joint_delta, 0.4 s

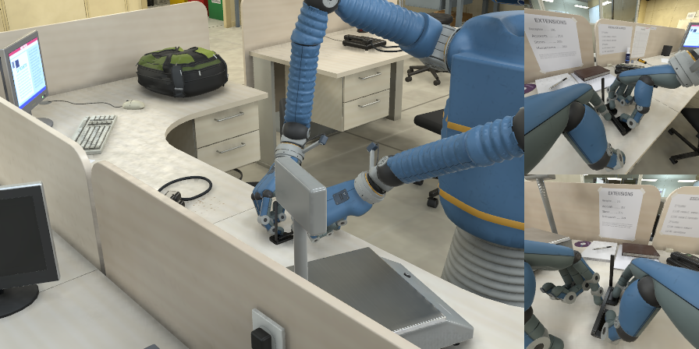R joints 122 15 -16 116 125 -47 -129, 617 -345 751, 5 45 -89, 100 -8 1, 21, tips 29 43 176, 31 108 179, 11 70 120, -18 65 107. L joints 93 5 61 97 34 31 -59, 567 -278 771, -20 -49 -85, -93 38 0, 59, tips 26 -17 198, 26 -132 200, 11 -70 119, -18 -65 106. Torso joints 201. Camera 1718 946 1682, -56 -72 -40, -78 63 -4

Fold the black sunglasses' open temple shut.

R496501500500503496495501t498499500i500501500m500500500r500500500 L501502504502506499499501t500500500i500499500m500500500r500500499
